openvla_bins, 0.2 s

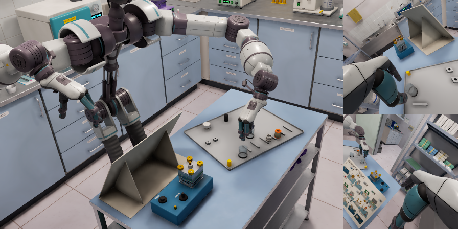R -310 9 1189, 9 84 54, 93 13 -36, 119, tips 21 -14 152, 30 130 154, 6 130 155. L 339 87 1602, 7 84 53, 59 -46 66, 25, tips 21 -27 153, 22 -89 154, 9 -55 93. Base. Camera 1075, -8 -84 -53

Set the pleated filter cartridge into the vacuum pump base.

128 128 128 128 128 128 255 128 128 128 128 128 128 128 128 128 158 123 148 126 105 112 54 128 128 128 128 128 128 128 128 128 128 128 128
